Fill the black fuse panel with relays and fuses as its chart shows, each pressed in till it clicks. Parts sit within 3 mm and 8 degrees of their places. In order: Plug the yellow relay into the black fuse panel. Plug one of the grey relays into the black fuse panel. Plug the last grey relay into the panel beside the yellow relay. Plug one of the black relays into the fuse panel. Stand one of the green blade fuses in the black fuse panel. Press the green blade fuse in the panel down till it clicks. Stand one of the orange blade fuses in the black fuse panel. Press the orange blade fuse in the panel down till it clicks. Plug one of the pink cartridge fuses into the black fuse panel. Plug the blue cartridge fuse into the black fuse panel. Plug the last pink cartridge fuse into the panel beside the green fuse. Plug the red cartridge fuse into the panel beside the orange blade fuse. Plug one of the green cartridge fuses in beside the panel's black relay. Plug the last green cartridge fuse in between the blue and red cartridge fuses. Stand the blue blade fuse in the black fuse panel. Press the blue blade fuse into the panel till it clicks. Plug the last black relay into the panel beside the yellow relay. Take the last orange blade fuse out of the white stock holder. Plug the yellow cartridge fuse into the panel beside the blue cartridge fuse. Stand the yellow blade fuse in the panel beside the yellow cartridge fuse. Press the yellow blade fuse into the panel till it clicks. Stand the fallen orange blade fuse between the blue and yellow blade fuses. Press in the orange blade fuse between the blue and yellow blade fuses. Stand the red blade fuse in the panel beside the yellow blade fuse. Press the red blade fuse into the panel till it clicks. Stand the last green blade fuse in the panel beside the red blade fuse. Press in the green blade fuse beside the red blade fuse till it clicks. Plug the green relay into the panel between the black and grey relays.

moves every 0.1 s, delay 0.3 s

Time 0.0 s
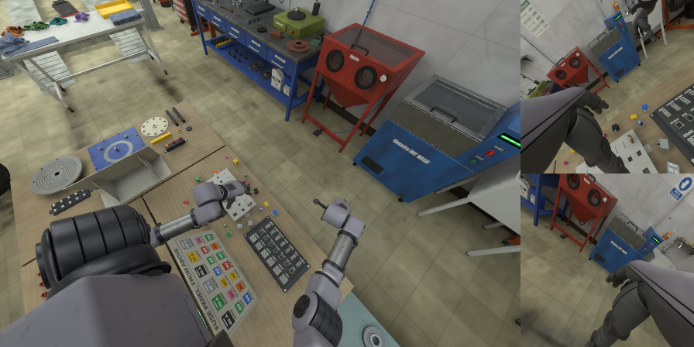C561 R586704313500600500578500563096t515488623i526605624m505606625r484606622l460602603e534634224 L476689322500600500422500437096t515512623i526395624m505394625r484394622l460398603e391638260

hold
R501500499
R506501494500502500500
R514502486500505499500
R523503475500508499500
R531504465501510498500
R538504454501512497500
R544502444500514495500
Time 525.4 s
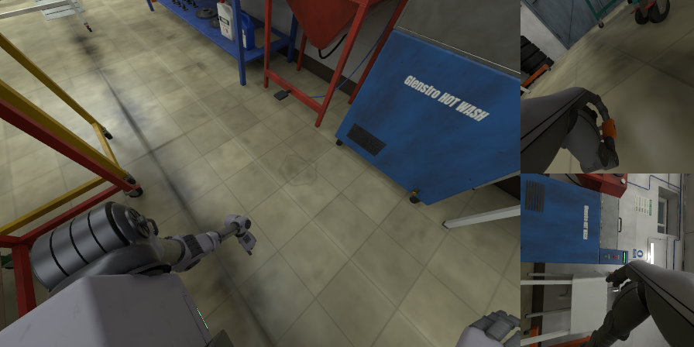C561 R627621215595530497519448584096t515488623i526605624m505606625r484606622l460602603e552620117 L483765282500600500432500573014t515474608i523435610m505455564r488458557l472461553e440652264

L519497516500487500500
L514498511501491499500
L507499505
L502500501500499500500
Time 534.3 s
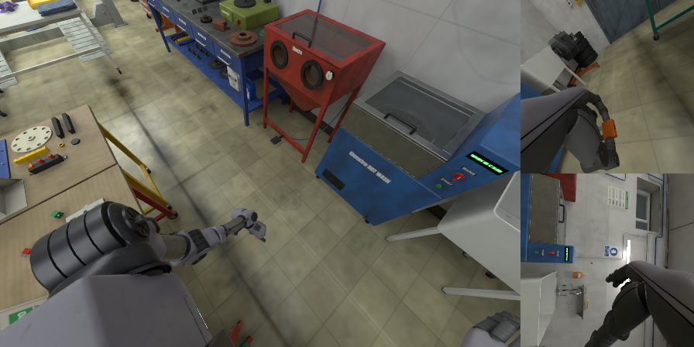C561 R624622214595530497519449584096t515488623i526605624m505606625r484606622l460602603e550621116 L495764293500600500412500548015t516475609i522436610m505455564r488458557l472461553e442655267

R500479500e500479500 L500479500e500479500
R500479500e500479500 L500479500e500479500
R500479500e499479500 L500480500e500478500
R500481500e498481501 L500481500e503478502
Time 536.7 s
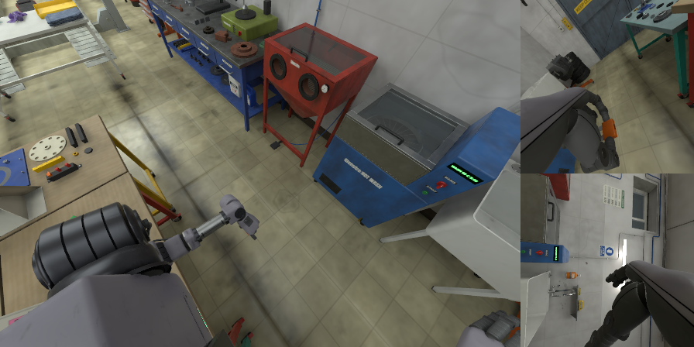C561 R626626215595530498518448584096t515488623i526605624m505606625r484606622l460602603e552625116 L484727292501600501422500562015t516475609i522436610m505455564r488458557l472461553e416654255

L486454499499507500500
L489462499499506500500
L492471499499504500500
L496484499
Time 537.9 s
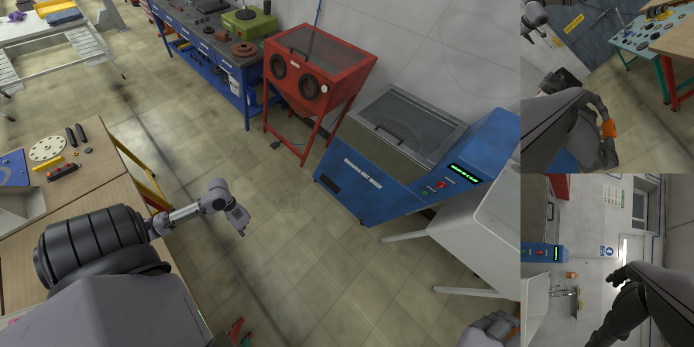C561 R626626215595530498518448584096t515488623i526605624m505606625r484606622l460602603e552625116 L476696291500600500433500574014t515474608i522435610m505455564r488458557l472461553e394643267

B497498502
B490495507
L500500499 B483490512
B476486517
B469482522
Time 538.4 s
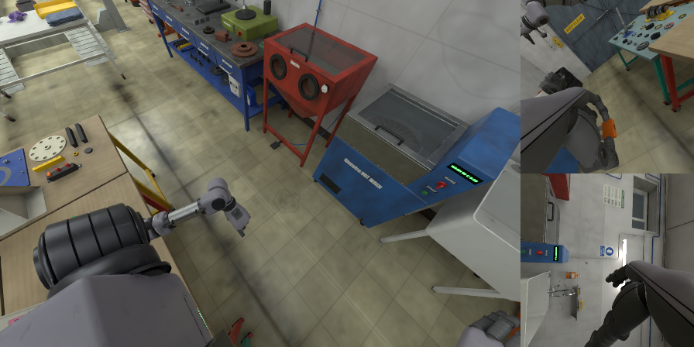C561 R626626215595530498518448584096t515488623i526605624m505606625r484606622l460602603e552625116 L475696291501600500433500574014t515474608i522435610m505455564r488458557l472461553e394643267

B462479527
B457476531
B453472534
B449469537
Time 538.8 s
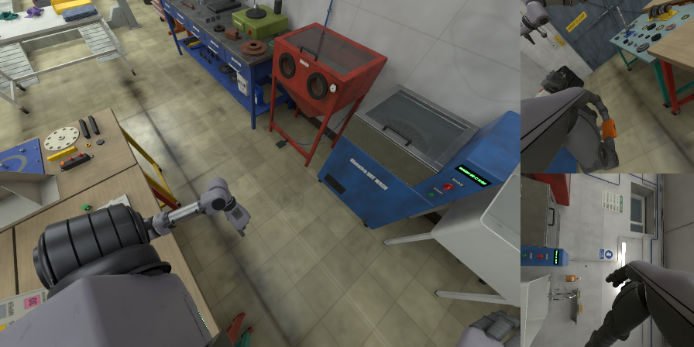C561 R630624212595530498518448584096t515488623i526605624m505606625r484606622l460602603e555623113 L479694287501600500432500574014t515474608i522435610m505455564r488458557l472461553e397641263

B445467540
B441465543
B440464544
B438463545
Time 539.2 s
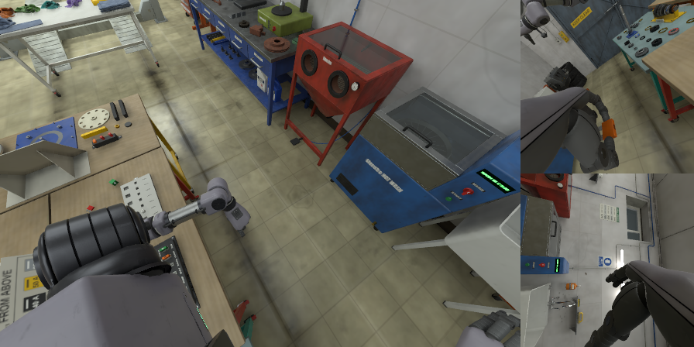C561 R625623216595530499517449584096t515488623i526605624m505606625r484606622l460602603e551622116 L473694290501600500432501573014t515474608i522435610m505455564r488458557l472461553e392640265

B437463546
B436462546
B437462546
B440463544
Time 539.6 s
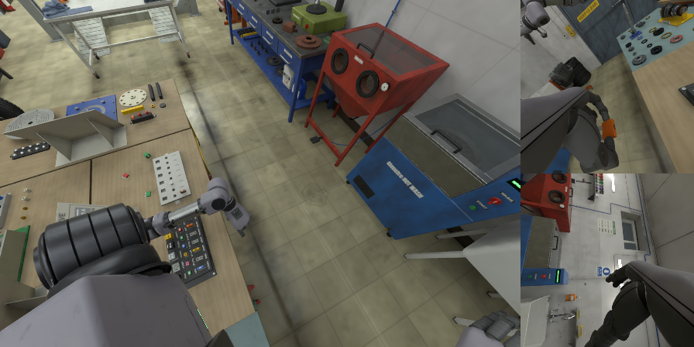C561 R625623215595530498518448584096t515488623i526605624m505606625r484606622l460602603e551623115 L474694290501600500432501574014t515474608i522435610m505455564r488458557l472461553e393640266

B441465543
B444467540
B448470537
B453473534
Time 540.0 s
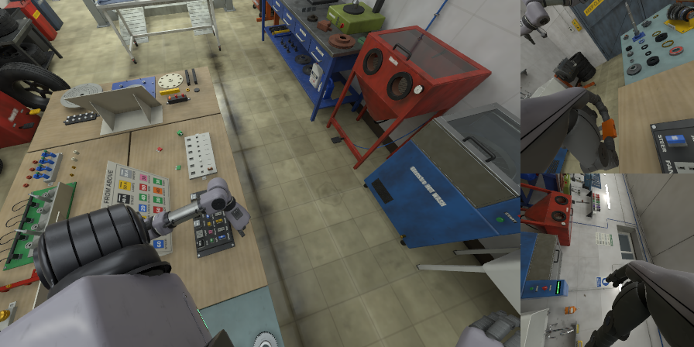C561 R625624214595530498518449584096t515488623i526605624m505606625r484606622l460602603e551624115 L473695289501600500432501573014t515474608i522435610m505455564r488458557l472461553e392641265

B458475531
B463478527
B469482522
B476487517
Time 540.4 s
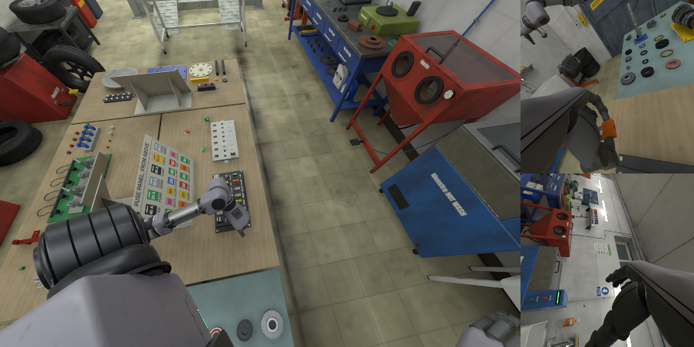C561 R622620212595530497519449584096t515488623i526605624m505606625r484606622l460602603e547619112 L472691289501600500433501574014t515474608i522435610m505455564r488458557l472461553e389637263

B484491512
B491495507
hold
hold
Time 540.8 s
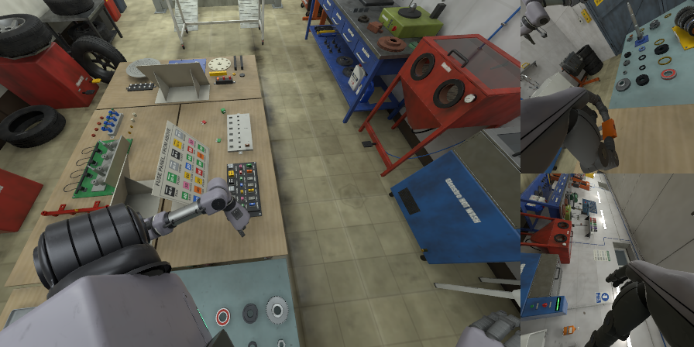C560 R623619216595530496520449583096t515488623i526605624m505606625r484606622l460602603e546618119 L474689295501600500434501575014t515474608i522435610m505455564r488458557l472461553e392636273

hold
hold
hold
hold
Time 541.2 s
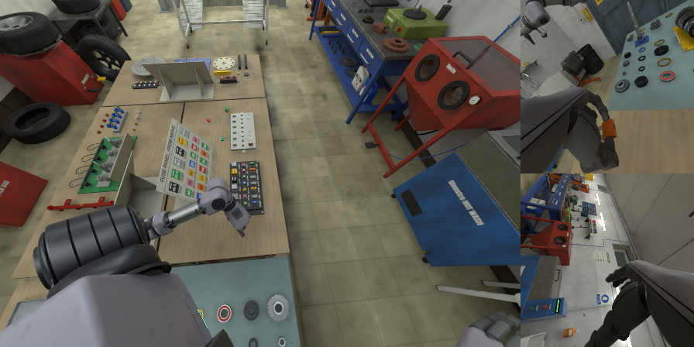C560 R624625214595530497519449584096t515488623i526605624m505606625r484606622l460602603e548624116 L474696291501600500434500575014t515474608i522435610m505455564r488458557l472461553e393642269

L501513500
L501527501500499500500
L502540500t502497499
L502549502500498500500
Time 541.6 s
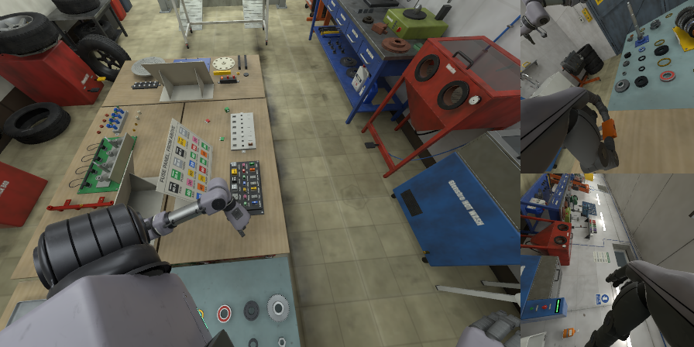C560 R624625214595530497519448584096t515488623i526605624m505606625r484606622l460602603e548624116 L474696292501600500434500575014t515474608i522435610m505455564r488458557l472461553e393642269

L503553501
L503551501501499500500
L502539501501499500500
L501527500
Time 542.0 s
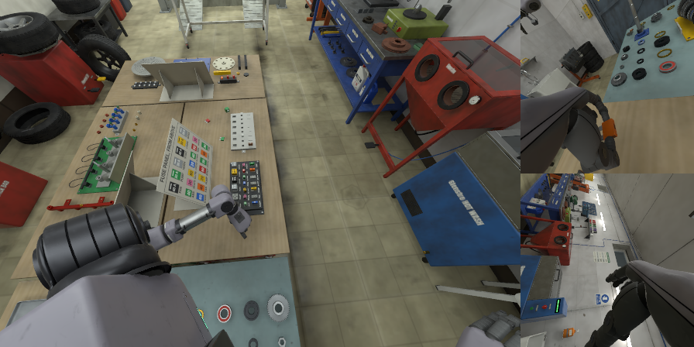C560 R624625214595530497519449584096t515488623i526605624m505606625r484606622l460602603e548624116 L475714292501600499432501573014t516475608i522435610m505455564r488458557l472461553e400647263

L500514501
hold
hold
hold
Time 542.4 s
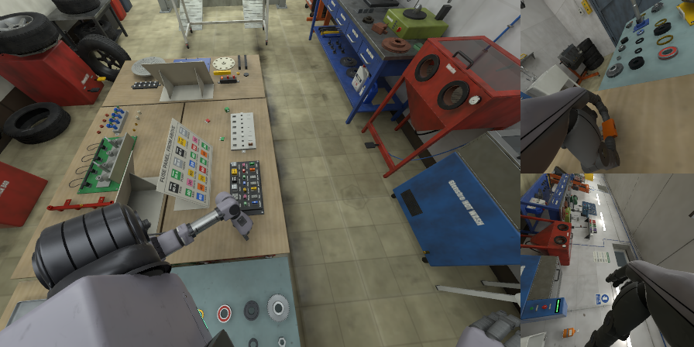C560 R624625214595530497519448583096t515488623i526605624m505606625r484606622l460602603e548624116 L476728292501600499431501573014t517475608i522435610m505455564r488458557l472461553e409651260

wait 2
L500501500
L500502500t500497499
L500504500
L500505500
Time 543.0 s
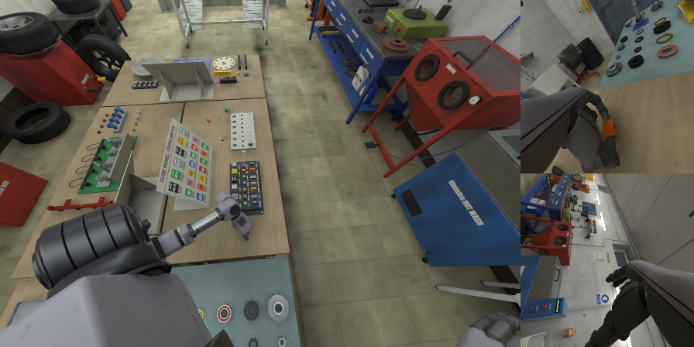C560 R624625214595530497519448584096t515488623i526605624m505606625r484606622l460602603e548624116 L476730292501600500431501573014t517475608i522435610m505455564r488458557l472461553e409651260

L500505500
L501503500
L500503500
L500503499
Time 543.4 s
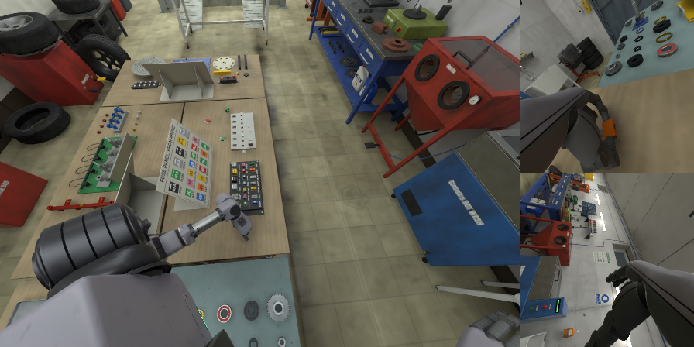C560 R624625214595530497519449584096t515488623i526605624m505606625r484606622l460602603e548624116 L476731292501600500431501573014t516475608i522435610m505455564r488458557l472461553e410651260

hold
L500501500
hold
hold
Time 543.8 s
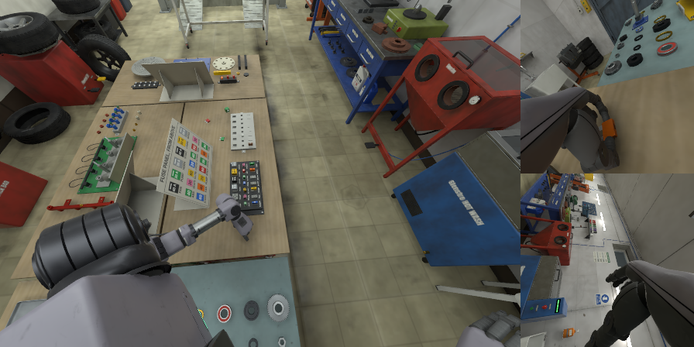C560 R624625214595530497519448584096t515488623i526605624m505606625r484606622l460602603e548624116 L476733292501600500431501573014t516475608i522435610m505455564r488458557l472461553e411652260

hold
Lt500499500i500502499
Lt500501500i500501500
Li500499500
hold
Lt500501500i500499500
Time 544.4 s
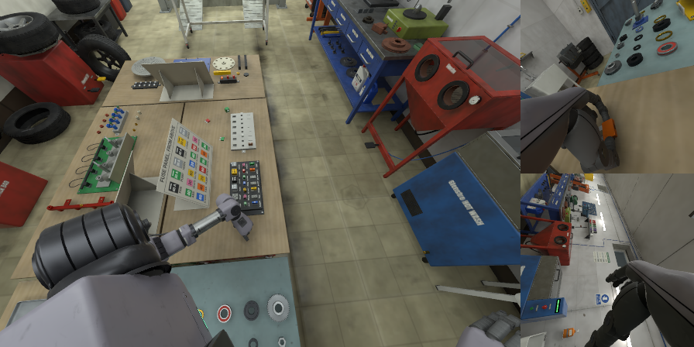C560 R624625214595530497519448584096t515488623i526605624m505606625r484606622l460602603e548624116 L476733292501600500431501573015t516475609i523435610m505455564r488458557l472461553e411652260

Lt500502500i500499500
Lt500506501i500495500m500500501
Lt500507500i501492500m500501505r500501504l500501503
Lt500504500m500501507r500501505l500501504
Lt500500499m500501507r500501506l500501505
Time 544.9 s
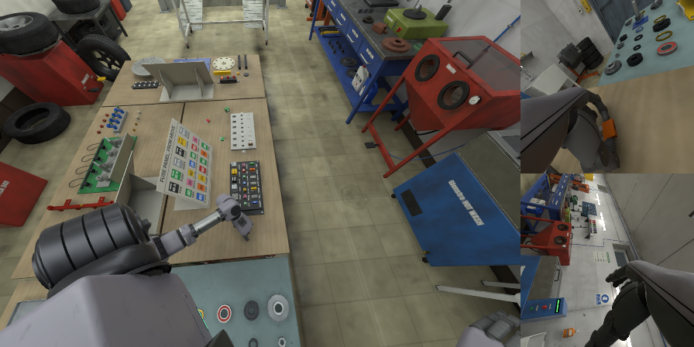C560 R624625214595530497519448584096t515488623i526605624m505606625r484606622l460602603e548624116 L476733292501600500431501573018t516477609i523433610m505455564r488458557l472461553e411652260

Lr500501505l500501504
Lm500500503
L500499500
L500498500r500500501
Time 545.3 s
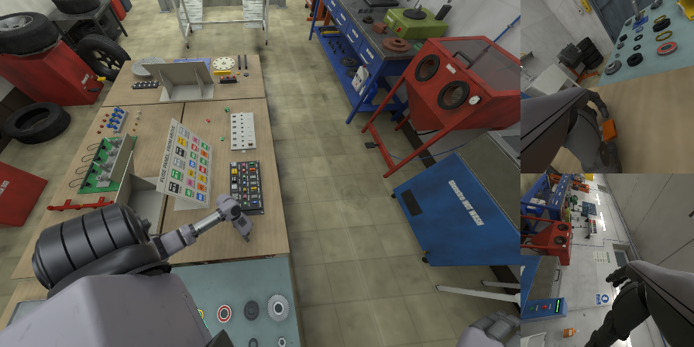C560 R624625214595530497519448584096t515488623i526605624m505606625r484606622l460602603e548624116 L476733292501600500431501573027t516483609i523426610m505457571r489459562l473462557e411652260

L500495500
L500490500
L500486500
L500482500
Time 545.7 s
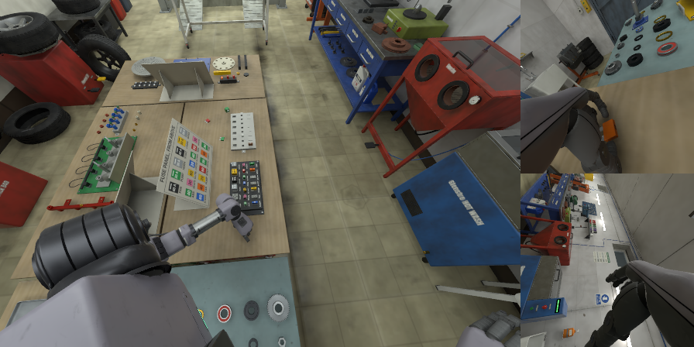C560 R624625214595530497519448584096t515488623i526605624m505606625r484606622l460602603e548624116 L476732292501600500431501573026t516482608i523425610m505457574r489460566l473463559e411652260

L500480500
L500480500
L500484500
L500488500
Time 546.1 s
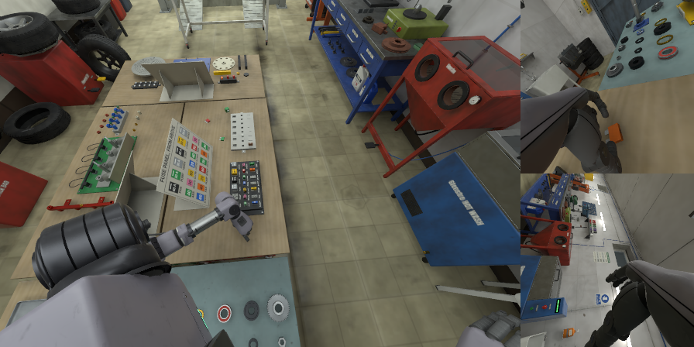C560 R624625214595530497519448584096t515488623i526605624m505606625r484606622l460602603e548624116 L476727292501600500431501573026t516482608i523425610m505457574r489460566l473463559e408651260

L500493500
hold
L500499500
hold
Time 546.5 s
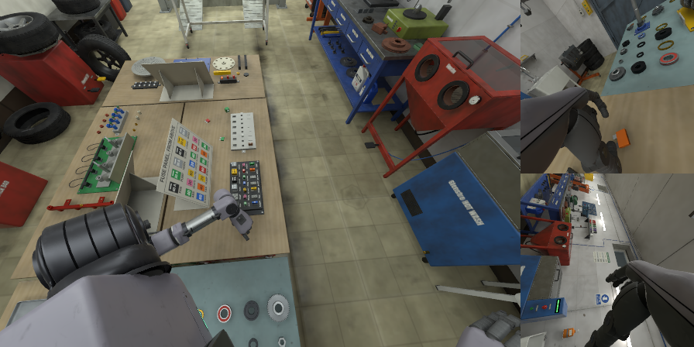C560 R624625214595530497519448584096t515488623i526605624m505606625r484606622l460602603e548624116 L476720292501600500431500573026t516482608i523425610m505457574r489460566l473463559e405649260

hold
Lt500501501i500499501
Lt499505508i500493509
Lt499515515i501482515
Lt500525513i502477512
Lt500523506i501482504
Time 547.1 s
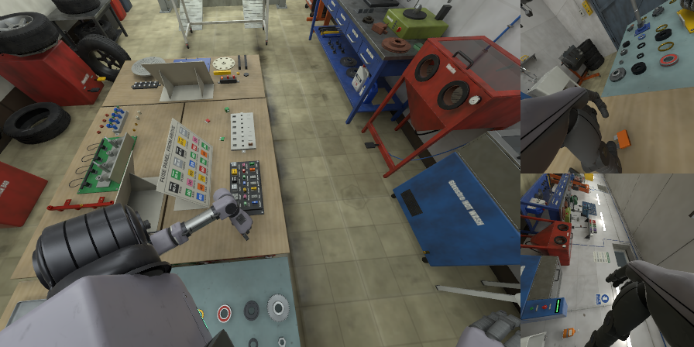C560 R624625214595530497519448584096t515488623i526605624m505606625r484606622l460602603e548624116 L476719292501600500431501573026t516482608i523425610m505457574r489460566l473463559e404649260

Li501490500
Lt500506499i500495499
hold
hold
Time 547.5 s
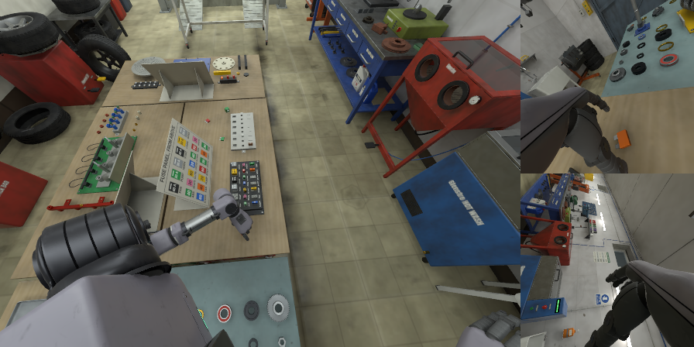C560 R624625214595530497519448584096t515488623i526605624m505606625r484606622l460602603e548624116 L476719292501600500431501573063t515506624i525400625m505457574r489460566l473463559e404649260

L499500500502500497500t500495501i499505501
L498500500504500492500t500491501i499508501
L496500499506500488500t500489501i499510501
L495500499507501486500t500489500i499510500
L496499499508501484500t500489500i499510500
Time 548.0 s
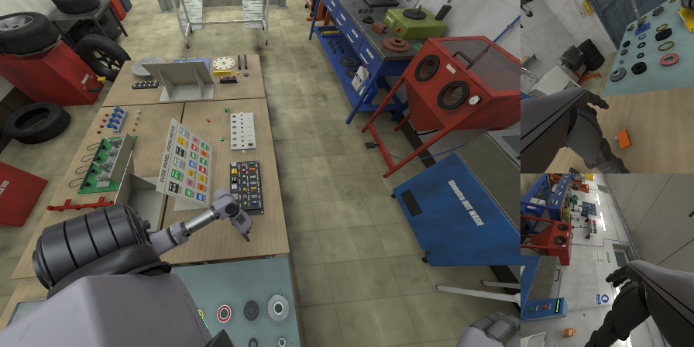C560 R624625214595530497519448584096t515488623i526605624m505606625r484606622l460602603e548624116 L476719292502600501431501573069t515510623i526397625m505457574r489460566l473463559e403649260

L496499499508501483500t500489500i499510500
L495499498509500484500t500489500i499510500
L496499498509500484500t500489500i499511500
L496499497509500484500t500501500i500503500
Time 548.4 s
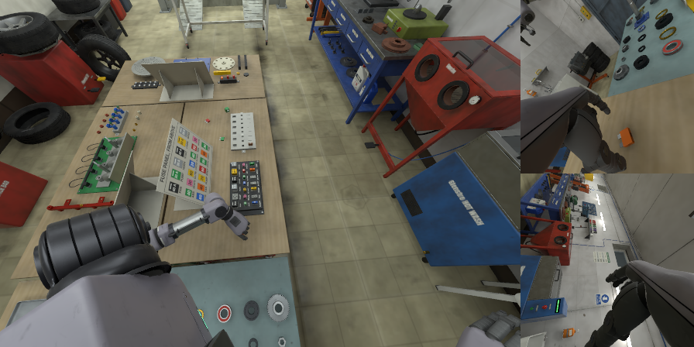C560 R624625214595530497519448584096t515488623i526605624m505606625r484606622l460602603e548624116 L475719292522597510433507574047t515496624i524411626m505457574r489460566l473463559e393643260

L496498498510499484500t500497500i500504500m500500499r500500499l500500499
L496497497510498485500t500503500i500502500m500500501r500501500l500500501
L497497497510498487500t500498500i500505500m500500501r500500501l500500501
L498497498509499490500t500496500r500500501
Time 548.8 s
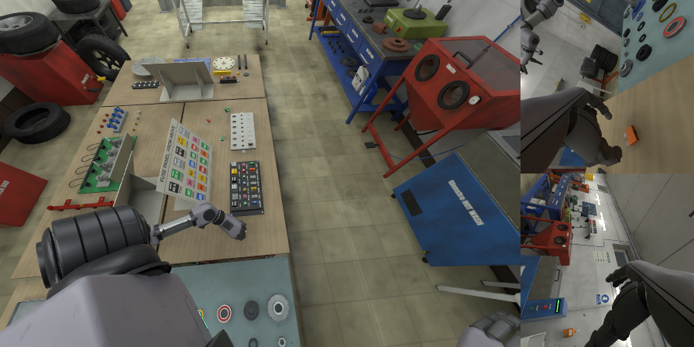C560 R624625214595530497519449584096t515488623i526605624m505606625r484606622l460602603e548624116 L474718292543587522435513575031t515485624i523422626m505457574r489460566l473463559e384637260

L499498499507499493500
L500499499503500496500t500499500i500501500m500500499
L500500499t500496499i499505499m500500498r500500498l500500499
Lt500499500i500500499m500500499r500500499
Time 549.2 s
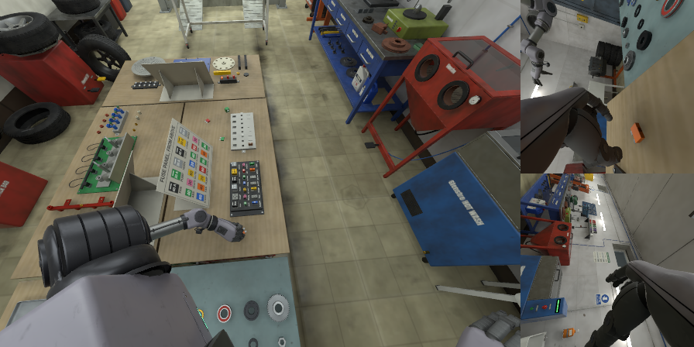C560 R624625214595530497519449584096t515488623i526605624m505606625r484606622l460602603e548624116 L474716291558574535436515576028t515484624i523426626m505457575r489460567l473463560e379632259

L500500500500500500500t500498500i500499500
Lm500500501r500500501
Ll500500501
hold
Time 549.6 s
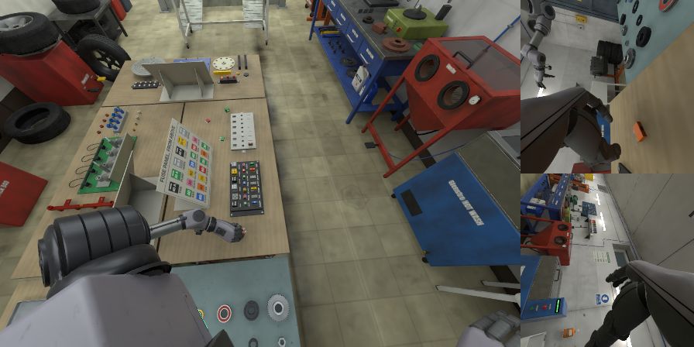C560 R624625214595530497519448584096t515488623i526605624m505606625r484606622l460602603e548624116 L474716291560571537436515576023t515481624i523430625m505457574r489460566l473463559e378631260

hold
L500509500501500500500
L499519500502500501500
L500524499
L500522500
L500518501
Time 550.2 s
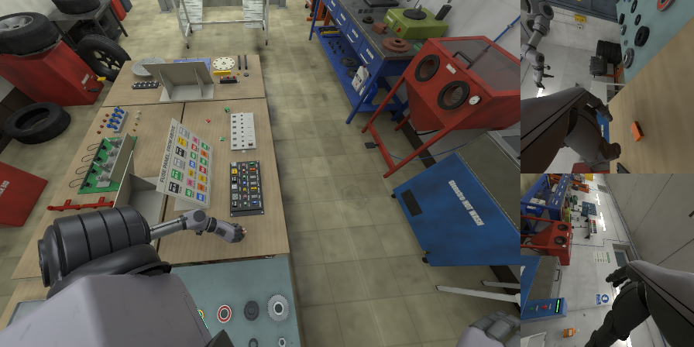C560 R624625214595530497519448583096t515488623i526605624m505606625r484606622l460602603e548624116 L473718291560571537436514576023t515480624i523427625m505457574r489460566l473463560e379632259

L500515501
L500510500
L499506500
L499503500
